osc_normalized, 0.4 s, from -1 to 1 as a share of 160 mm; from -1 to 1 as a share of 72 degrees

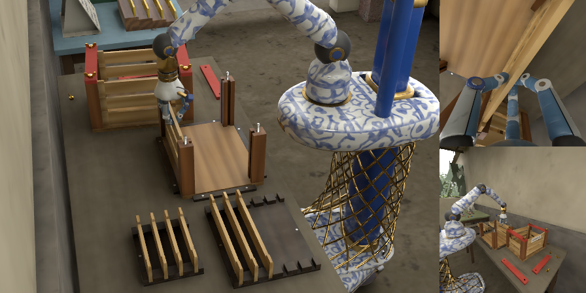R 573 -8 954, -2 1 -100, 100 1 -2, 5, tips 0 -16 146, 7 4 145, -7 4 145. Base. Camera 818 1474 1953, -21 -78 -59, -97 26 0

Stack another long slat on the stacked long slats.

[0.000, 0.000, 0.000, 0.000, 0.000, 0.000, 0.82, 0.000, -0.097, 0.035, 0.044, 0.045, 0.016, -0.039, 0.044, 0.016, 0.000, 0.000, 0.000]
